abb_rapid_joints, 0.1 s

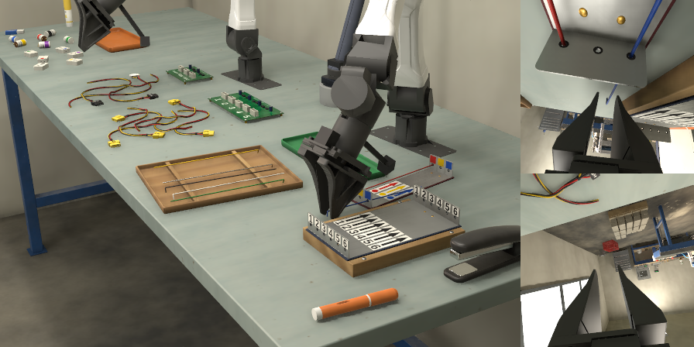R joints -10 -4 119 11 90 1, 477 -370 965, 81 -14 -58, 18 98 2, 30. L joints -33 14 118 16 71 -27, 416 490 838, 60 1 -80, -1 100 0, 24. Camera 1158 1429 1406, -50 -78 -38, -83 55 -3
T_ROB_R: MoveAbsJ [-9.6,-4.3,118.7,10.7,90.2,1.4], vmax, fine, tool0;
T_ROB_R: g_MoveTo 29.6;
T_ROB_L: MoveAbsJ [-33.2,13.8,117.8,16.1,71.1,-27.3], vmax, fine, tool0;
T_ROB_L: g_MoveTo 23.8;

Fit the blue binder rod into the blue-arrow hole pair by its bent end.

T_ROB_L: MoveAbsJ [-33.2,13.8,117.6,17.0,71.3,-27.3], vmax, fine, tool0;
